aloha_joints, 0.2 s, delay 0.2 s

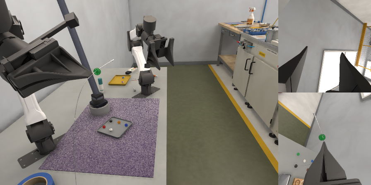R joints -12 -19 96 39 65 98, 425 -262 380, 88 25 -40, 45 -21 87, 0. L joints 32 -56 131 40 103 4, 266 212 232, 87 -28 -41, 32 95 3, 72. Camera 718 -417 487, -64 63 -44, 73 68 -7
[0.555, -0.983, 2.284, 0.700, 1.790, 0.067, 0.96, -0.201, -0.333, 1.674, 0.683, 1.141, 1.704, 0.00]

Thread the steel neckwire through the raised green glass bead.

[0.209, -0.913, 2.246, 0.849, 1.615, 0.043, 1.00, -0.245, -0.336, 1.752, 0.702, 1.156, 1.640, 0.00]
